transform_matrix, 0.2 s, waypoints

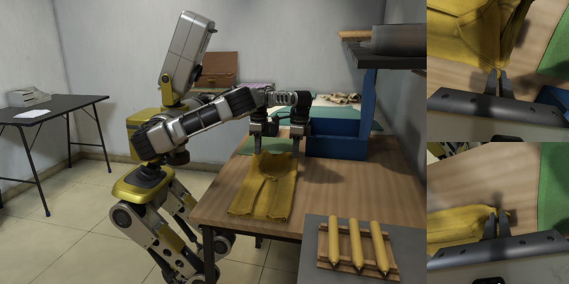R 313 142 831, 0 -7 -100, 1 100 -7, 7. L 455 138 831, -5 -6 -100, 0 100 -6, 8. Base. Camera 545 -1042 1307, -31 89 -34, 95 32 -4
right matrix: -1.000 0.007 0.000 0.313 0.007 0.998 -0.065 0.142 0.000 -0.065 -0.998 0.831; gripper: 0.007
left matrix: -0.999 0.004 -0.054 0.455 0.008 0.998 -0.060 0.138 0.054 -0.060 -0.997 0.831; gripper: 0.008
base: 0.000 0.000 0.000

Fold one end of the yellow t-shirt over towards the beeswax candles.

right matrix: -1.000 0.006 -0.004 0.312 0.006 0.999 -0.053 0.136 0.003 -0.053 -0.999 0.846
left matrix: -0.999 0.005 -0.054 0.455 0.007 0.999 -0.052 0.132 0.053 -0.052 -0.997 0.845; gripper: 0.007
